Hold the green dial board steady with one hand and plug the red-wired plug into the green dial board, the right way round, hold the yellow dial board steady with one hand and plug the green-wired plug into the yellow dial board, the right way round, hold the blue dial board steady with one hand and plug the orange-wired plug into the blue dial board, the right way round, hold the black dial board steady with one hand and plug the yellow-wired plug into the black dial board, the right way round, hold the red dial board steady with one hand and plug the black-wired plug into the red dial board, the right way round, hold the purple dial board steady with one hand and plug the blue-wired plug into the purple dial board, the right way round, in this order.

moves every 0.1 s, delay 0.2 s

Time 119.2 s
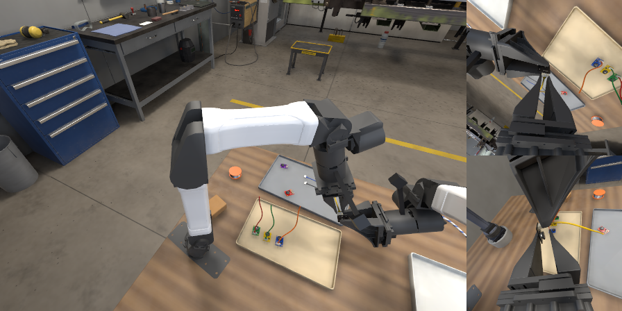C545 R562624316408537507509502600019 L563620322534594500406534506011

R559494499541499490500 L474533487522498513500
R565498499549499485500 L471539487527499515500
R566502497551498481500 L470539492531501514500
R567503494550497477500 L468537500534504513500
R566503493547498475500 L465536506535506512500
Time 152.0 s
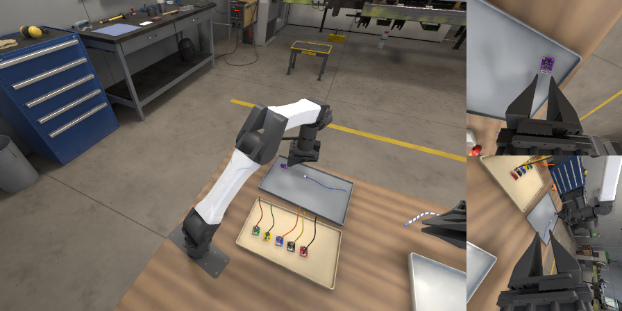C545 R610626312426544551477412542019 L554660398503600495526504596023

hold
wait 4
L502505500499500499500
L503502501501500497500
hold
L502502499
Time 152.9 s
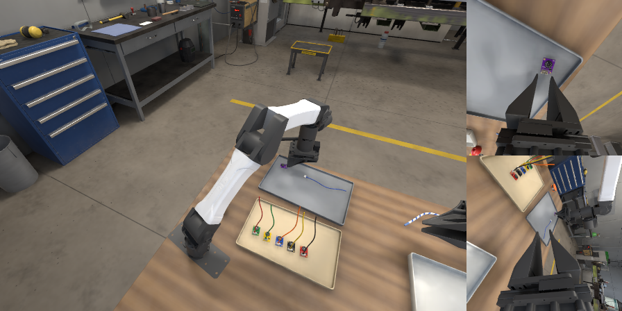C545 R610626312426544551477412542019 L554660398503600495526504596023

L503499501
L502499502
hold
L502498500
L502498500500501498486
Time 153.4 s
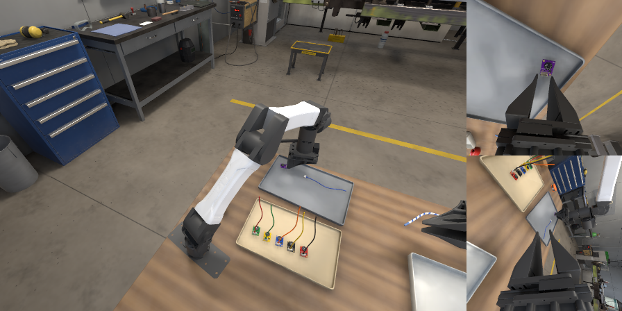C545 R610626312426544551477412542019 L554662398503600495526504596023

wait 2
L502497501500500498497
L502497501500500498497
L502497500501500498497
L503497500501500498497
L501498501500500498497
L501498501500500498497
